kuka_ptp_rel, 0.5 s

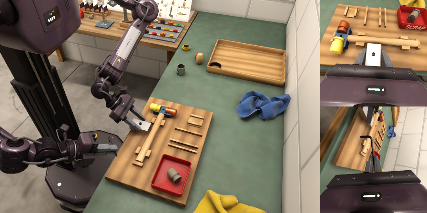R joints -30 20 23 111 -63 -5 103, 396 -227 142, 60 63 -49, 35 35 87, 4. L joints 58 12 -123 97 -3 -83 -55, 403 -28 60, 76 0 -65, 0 -100 -1, 43. Torso joints 813. Base. Camera 715 -612 825, -25 65 -71, 94 35 -1

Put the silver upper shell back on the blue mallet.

R: PTP_REL {A1 0.03, A2 -0.01, A3 -0.05, A4 -0.01, A5 0.02, A6 -0.06, A7 0.00}
R: GRIP(0.5)
L: PTP_REL {A1 3.64, A2 9.89, A3 5.51, A4 11.51, A5 -3.64, A6 -1.22, A7 -3.18}
L: GRIP(33.5)
